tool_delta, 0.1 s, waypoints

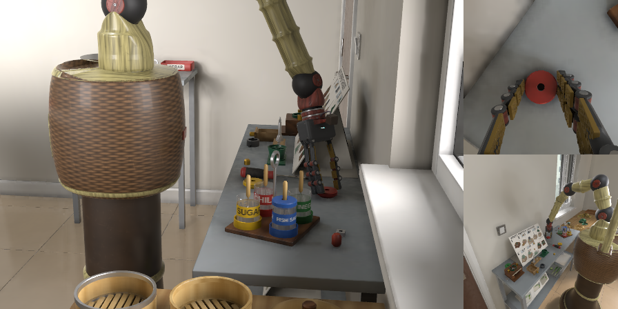R 260 571 1631, 19 93 -32, -86 0 -51, 54. Camera 603, 0 29 96, 100 -1 0

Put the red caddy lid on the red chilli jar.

R514516473500500500490
